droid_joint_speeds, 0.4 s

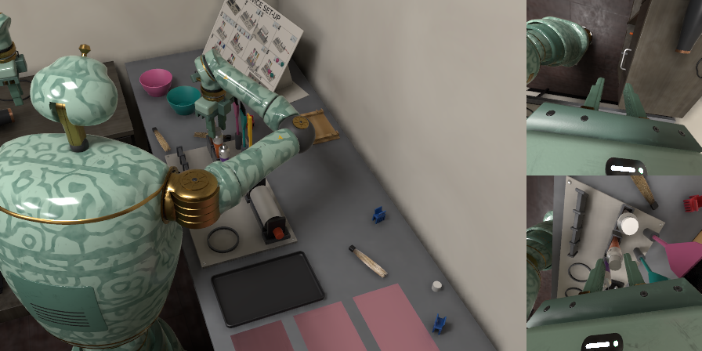R joints 96 39 -74 105 -137 131 133, 488 -177 143, 0 -1 -100, 90 -43 0, 34. L joints 140 70 -101 118 -117 137 118, 383 333 263, 0 0 -100, 87 48 0, 36. Torso joints 271. Base. Camera -681 -527 1160, 70 13 -70, 19 -98 0

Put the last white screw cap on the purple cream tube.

[0.35, -0.05, -0.02, -0.13, 0.13, 0.24, -0.17, 0.69, 0.00, 0.00, 0.00, 0.00, 0.00, 0.00, 0.00, 0.68, 0.000, 0.000, 0.000, 0.000]
